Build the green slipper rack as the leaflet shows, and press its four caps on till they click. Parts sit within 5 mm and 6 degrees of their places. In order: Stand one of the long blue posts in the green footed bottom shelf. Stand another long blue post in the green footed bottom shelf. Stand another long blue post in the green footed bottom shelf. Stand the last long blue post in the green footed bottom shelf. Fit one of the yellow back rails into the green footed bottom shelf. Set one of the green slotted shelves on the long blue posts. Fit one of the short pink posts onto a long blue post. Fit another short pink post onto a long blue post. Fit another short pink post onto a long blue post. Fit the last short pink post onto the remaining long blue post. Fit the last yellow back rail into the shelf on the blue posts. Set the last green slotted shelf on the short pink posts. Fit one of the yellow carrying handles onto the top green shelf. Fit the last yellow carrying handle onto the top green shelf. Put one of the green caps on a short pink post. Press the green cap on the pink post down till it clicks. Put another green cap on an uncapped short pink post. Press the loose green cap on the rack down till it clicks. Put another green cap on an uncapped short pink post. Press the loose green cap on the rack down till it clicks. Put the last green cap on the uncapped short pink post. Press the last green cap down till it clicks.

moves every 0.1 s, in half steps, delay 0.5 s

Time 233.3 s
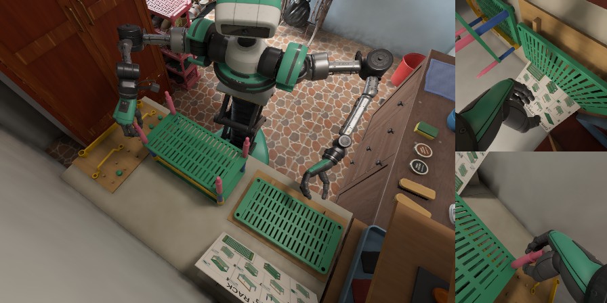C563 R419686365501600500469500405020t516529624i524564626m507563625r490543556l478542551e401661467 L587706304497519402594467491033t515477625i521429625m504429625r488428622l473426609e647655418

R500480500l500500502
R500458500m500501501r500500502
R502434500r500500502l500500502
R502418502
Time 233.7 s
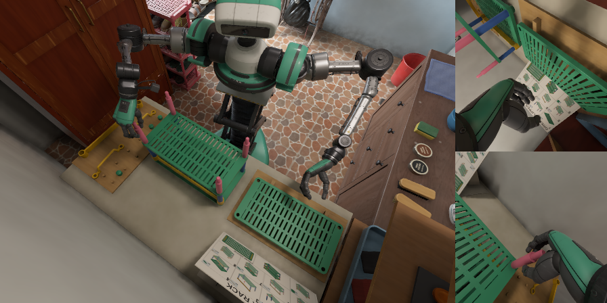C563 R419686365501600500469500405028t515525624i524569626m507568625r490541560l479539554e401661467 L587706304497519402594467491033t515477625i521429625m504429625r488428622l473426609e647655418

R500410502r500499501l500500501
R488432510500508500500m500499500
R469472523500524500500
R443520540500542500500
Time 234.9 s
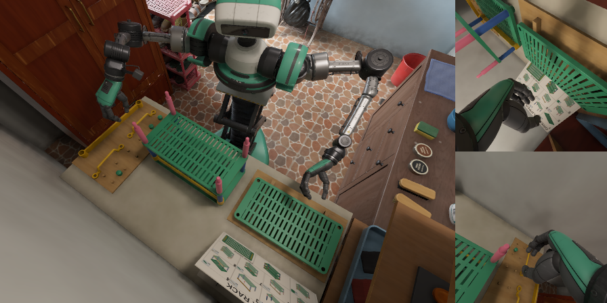C563 R405674375501600499437500423028t515525624i523569626m507568626r490540566l478539559e401660471 L587706305497519402594467491033t515477625i521429625m504429625r488428622l473426609e647655418

R431600550502566500500
R431600550502568500500m500499500
R431602550502568500500e496508490
R433598546500566500500
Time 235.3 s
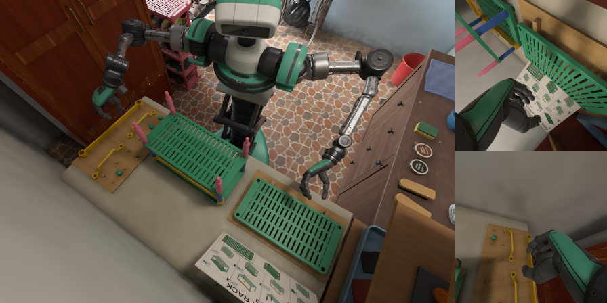C563 R387690388500600499408500460028t515525624i523568626m507568626r490540566l478539559e401665481 L587706304497519402594467491033t515477625i521429625m504429625r488428622l473426609e647655418

R437590544500562502500
R445582539502552500500
R457570531502542500500
R471554519500528500500
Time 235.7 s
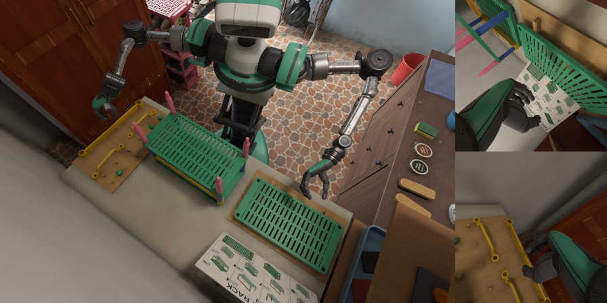C563 R373710398501600500400501505027t516526624i523568626m507568626r490540566l478539559e402668483 L587706305497519402594467491033t515477625i521429625m504429625r488428622l473426609e647655418

R488540512500514502500
R496526504
hold
R500502500
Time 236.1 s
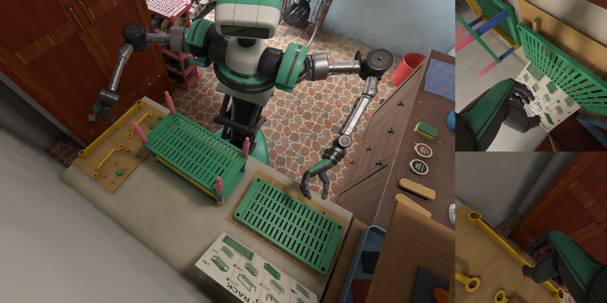C563 R360728407500600500411500546027t516526624i523568626m507567626r490540566l478539559e401670479 L587706304497519402594467491033t515477625i521429625m504429625r488428622l473426609e647655418

hold
hold
R500508500
R502518502t499502500i500498500m500498500
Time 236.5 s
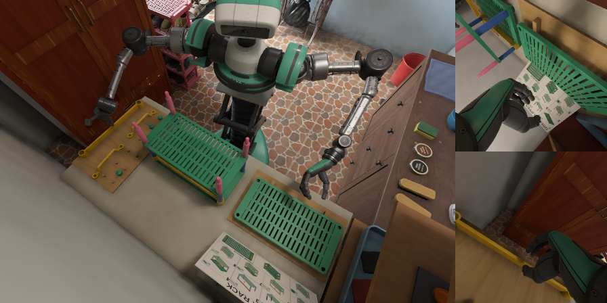C563 R356738410500600500418500557027t516526624i523568626m507567626r490540566l478539559e401672476 L587706304497519402594467491033t515477625i521429625m504429625r488428622l473426609e647655418

R502534502t500503499i500497499m500497499
R502542500t500501500i500497500m500497500
R500538500t500501500m500499500
R500528498t500505499i500497499m500498499r500500498l501501499
R500514500t500499500i500499500m500499500r499500500l501500501
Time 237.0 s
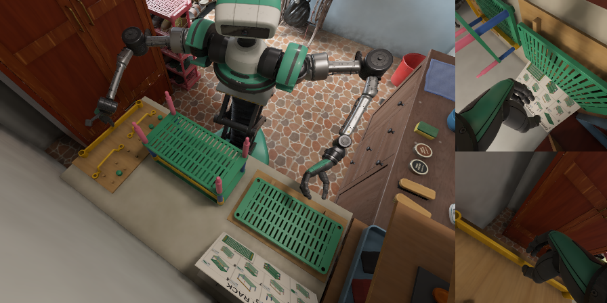C563 R356738410500600500418500557027t516526624i523568626m507567626r490540566l478539559e401672476 L587706304497519402594467491033t515477625i521429625m504429625r488428622l473426609e647655418

Rt500503499i500498499m500498499r500500499l501500500
Rt500499501i500501501m500501501r500500501l500500501
Rt500502500i500499500m500499500
Rt500499501
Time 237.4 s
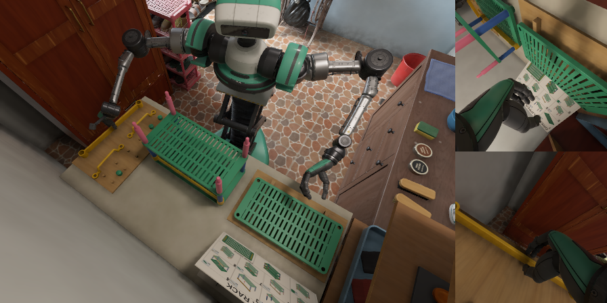C563 R357746410500600500418500557022t515528624i523565626m507565625r490540566l478539559e401674475 L587706304497519402594467491033t515477625i521429625m504429625r488428622l473426609e647655418

Rt500504500i500495500m500495500
hold
Rt500504500i500495500m500495500
Rt500503500i500495500m500495500
Rt500503500i500495500m500495500
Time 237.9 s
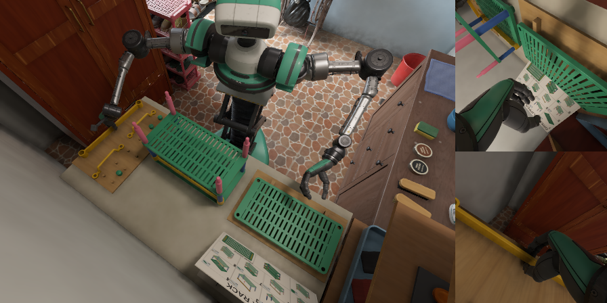C563 R357748410500600500418500557018t515530624i523563625m507563625r490540566l479539559e401675474 L587706304497519402594467491033t515477625i521429625m504429625r488428622l473426609e647655418

Rt500504500i500494500m500495500
Rt500502499i500499499m500499499
Rt500506498i499498498m499498498r500500498l500500499
R500498500t501510497i499497498m499497498r500500497l501500497
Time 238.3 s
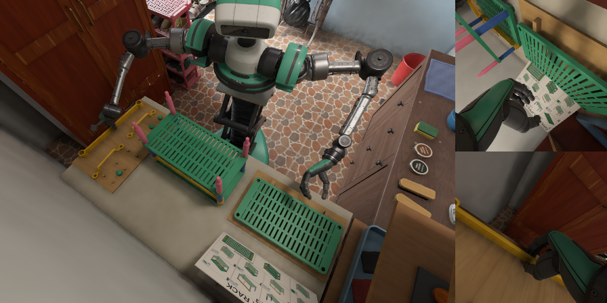C563 R357748410500600500418500557009t515534624i524558625m507558625r490540566l479539560e401675474 L587706304497519402594467491033t515477625i521429625m504429625r488428622l473426609e647655418

R500486500t501509498r500500497
R500472500i499496499r500500497l501501497
R500456500m500496498r500500497
R500448500i499495498r500500497l500500498
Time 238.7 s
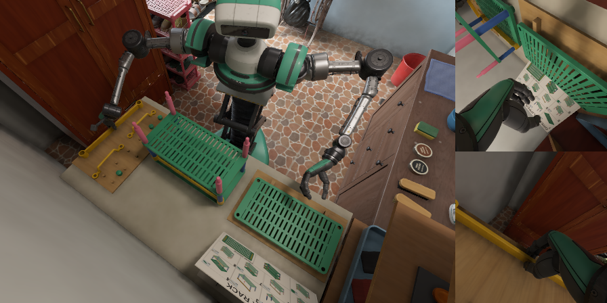C563 R357747410500600500418500557005t515534625i524554626m507554626r490540566l479539560e401675474 L587706304497519402594467491033t515477625i521429625m504429625r488428622l473426609e647655418

R500450500r500500497l500500498
R500462500
R500480500r500501497l500501498
R500492500
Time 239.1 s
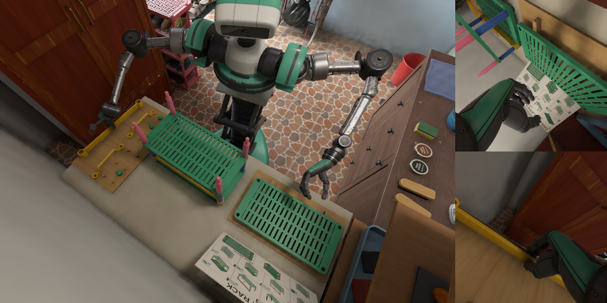C563 R357745410500600500418500557004t515536624i524555625m506555625r490540563l479540556e401674475 L587706304497519402594467491033t515477625i521429625m504429625r488428622l473426609e647655418

hold
Rt501508497i499496499r499501499l500501498
hold
R502492500
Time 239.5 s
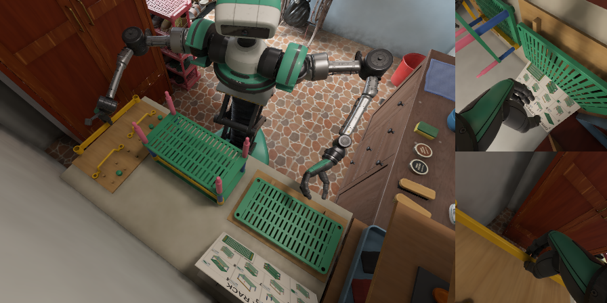C563 R357736410500600500418500557004t515536624i524555625m506555625r490540559l479540554e401672477 L587706304497519402594467491033t515477625i521429625m504429625r488428622l473426609e647655418

R502480500r500502499
R500454500
R500426500e500480506
R500402500
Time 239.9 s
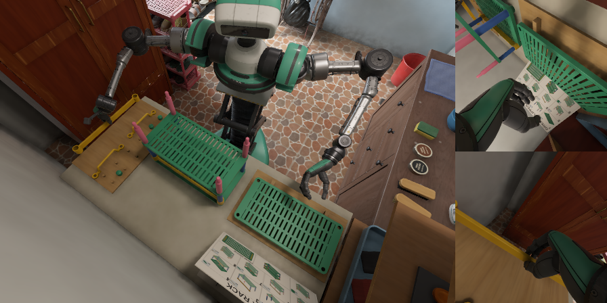C563 R356735410500600500418500557004t515536624i524555625m506555625r490541557l478541552e401672477 L587706304497519402594467491033t515477625i521429625m504429625r488428622l473426609e647655418

R500388500
R500382500
R500380500
R500390500
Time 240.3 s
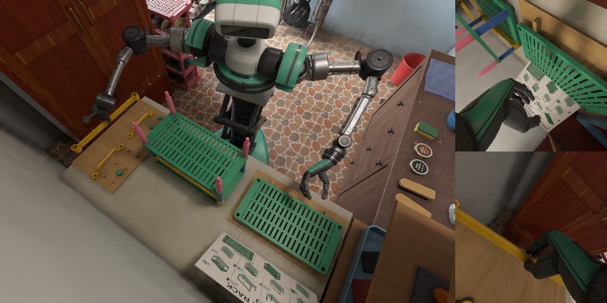C563 R357731410500600500418500557004t515536624i524555626m506555625r490543556l478542551e401672477 L587706304497519402594467491033t515477625i521429625m504429625r488428622l473426609e647655418

R502406500e502464488 Le500502500
R502418498e504446490 Le500504500
R500416500e510430492
R500404500e514424490
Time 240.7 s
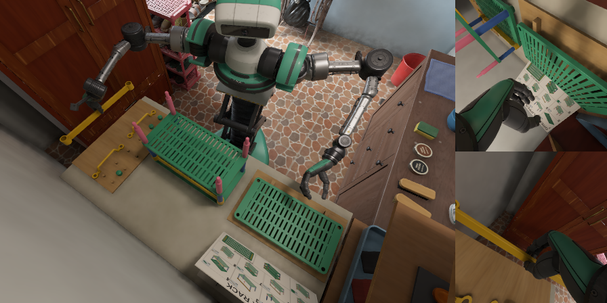C563 R357710410500600500418500557004t515536624i524555626m506555625r490543556l478542551e401667478 L587706304497519402594467491033t515477625i521429625m504429625r488428622l473426609e647655418

R500390500e520418489
R500390500e524420485
R500402502e524432485
R500430500e518454486
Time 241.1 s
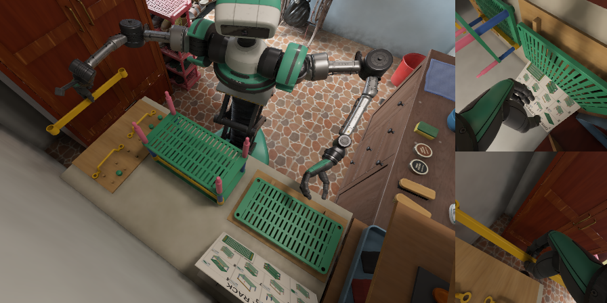C563 R357690410500600500418500557004t515536624i524555626m506555625r490543556l478542551e401660476 L587706304497519402594467491033t515477625i521429625m504429625r488428622l473426609e647655418

R500458500e512472492
R500484500
R500496500
hold
